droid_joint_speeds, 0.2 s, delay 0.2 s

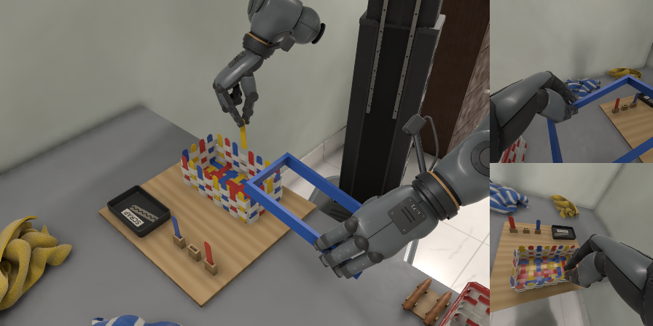R joints 3 21 -31 119 -13 -97 88, 495 -190 160, 11 19 -98, 61 -79 -9, 0, tips 16 38 123, 24 49 124, 6 45 63, -14 42 57. L joints 73 41 -109 58 37 18 99, 745 87 180, 2 -59 -81, -95 25 -21, 1, tips 17 -42 123, 25 -60 124, 6 -58 124, -13 -57 121. Torso joints 753. Camera 1142 182 657, -67 -38 -64, -46 89 -4

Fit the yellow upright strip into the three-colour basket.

[-0.03, 0.00, -0.01, -0.04, -0.02, 0.07, 0.02, 1.00, 0.000, 0.000, 0.000, 0.000, 0.000, 0.000, 0.000, 0.000, 0.000, 0.000, 0.000, 0.000, 0.00, 0.00, 0.00, 0.00, 0.00, 0.00, 0.00, 1.00, 0.000, 0.000, 0.000, 0.000, 0.000, 0.000, 0.000, 0.000, 0.000, 0.000, 0.000, 0.000, 0.000]
